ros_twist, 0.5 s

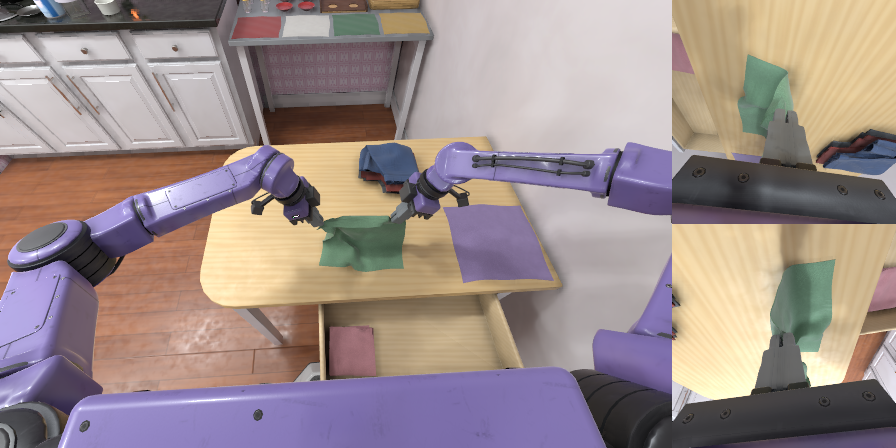R 500 -183 930, 2 37 -93, -100 1 -2, 2. L 501 24 931, 2 -37 -93, 100 -1 3, 2. Base. Head -3 58. Camera 119 -4 1522, 53 -3 -85, -5 -100 0

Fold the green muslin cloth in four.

right_twist: {linear: {x: 0.102, y: -0.002, z: -0.095}, angular: {x: 0.00, y: 0.03, z: 0.00}}
right_gripper: {position: 0.002}
left_twist: {linear: {x: 0.100, y: 0.001, z: -0.093}, angular: {x: -0.01, y: 0.05, z: 0.00}}
left_gripper: {position: 0.000}
cmd_vel: {linear: {x: 0.000, y: 0.000}, angular: {z: 0.000}}
head: {pan: 0.00, tilt: 0.00}
